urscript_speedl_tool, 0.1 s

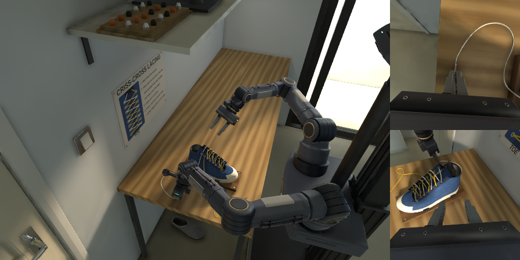R 110 843 984, -59 72 -37, -69 -21 69, 42. L -75 1016 709, -23 97 9, 36 0 93, 2. Base. Camera 1047, 0 65 76, 100 0 0

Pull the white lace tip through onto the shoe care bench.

speedl(in_tool([-0.006, 0.009, 0.036, 0.06, 0.44, -0.51]), a=5) # right
rq_move(158) # right
speedl(in_tool([0.000, 0.000, 0.000, 0.00, 0.00, 0.00]), a=5) # left
rq_move(248) # left
set_base([0.000, 0.000, 0.00])
